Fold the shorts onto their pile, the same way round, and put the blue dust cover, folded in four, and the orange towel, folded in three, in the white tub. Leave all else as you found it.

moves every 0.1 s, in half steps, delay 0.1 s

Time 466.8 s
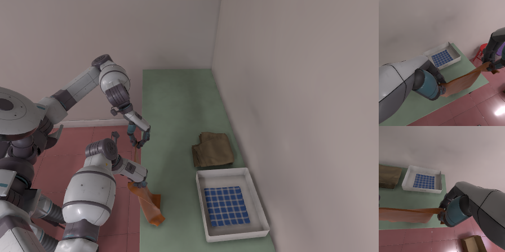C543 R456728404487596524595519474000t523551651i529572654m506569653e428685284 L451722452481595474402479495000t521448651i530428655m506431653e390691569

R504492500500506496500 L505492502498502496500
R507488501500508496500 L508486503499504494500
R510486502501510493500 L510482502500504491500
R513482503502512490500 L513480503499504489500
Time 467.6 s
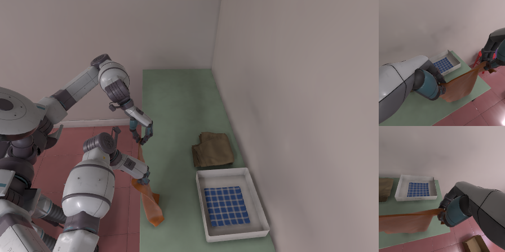C543 R461722404502597526591509461000t522551651i529572654m506569653e430681287 L456715452490596474400490501000t522447651i530428655m506431653e389691570

R517480503501514488500 L520478504498506487500e489494505
R520478504501514488500 L520474504498506487500
R519482502499514489500 L517480503499506489500
R520482504499514489500 L520478504499504489500
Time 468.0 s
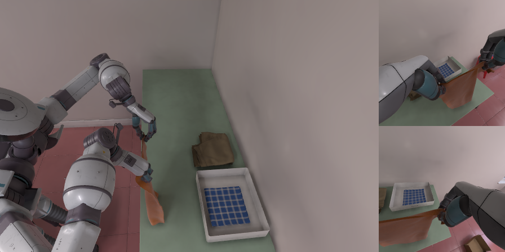C543 R465718405512596525587502451000t522551651i529572654m506569653e431677291 L460710453497596473400499506000t522447651i530428655m506431653e388690571

R521482503501510488500 L522478504499504489500
R521482503501506488500 L524478504498502487500
R521482503500502487500 L523478502500500487500
R523482502502500486500 L521480503503500487500
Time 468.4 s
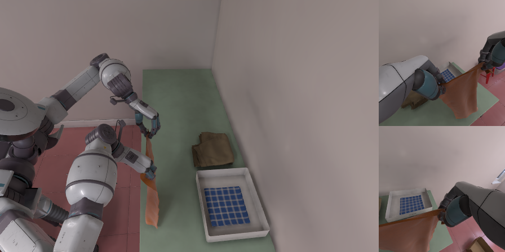C543 R471714406522595524584495446000t522551651i529572654m506569653e433675294 L466705454505596473401507508000t522447651i530428655m506431653e388691571

R524480504503500487500 L523480502503500487500m500507497
R526482503503500487500e496494497 L526478503501500488500
R527482504503500487500 L527478504500500487500i499517493
R524482504503500487500 L524480504501500488500
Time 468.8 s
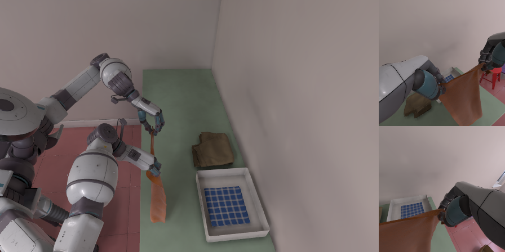C543 R476709406531592525583487446000t522552651i529572654m506569653e433674294 L471700454513596474402516508000t522447651i530428655m506431654e389690570

R521488503502500490500 L521486503502500490500
R517490503500500491500 L519486502500500491500
R513492503501500493500 L513490500499500494500
R507496501
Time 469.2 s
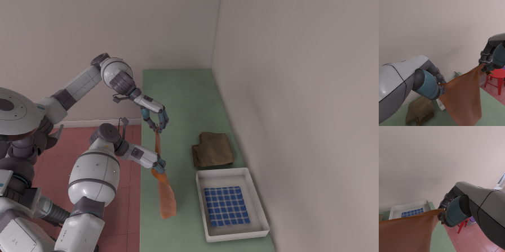C543 R481707407537589526582482446000t522552651i529572654m506569653e433674294 L476697455520595475403523509000t522447651i530428655m506431654e390689569

R502498499 L501498502
hold
hold
hold
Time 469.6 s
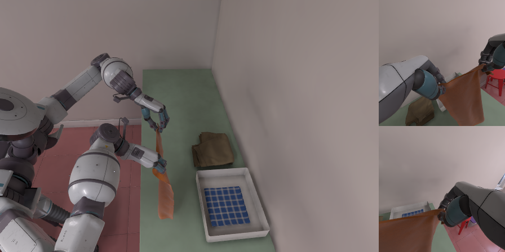C543 R482706407538589526582481446000t522552651i529572654m506569653e433674294 L476697455520595475403523509000t522447651i530428655m506431654e390690569

hold
hold
hold
hold
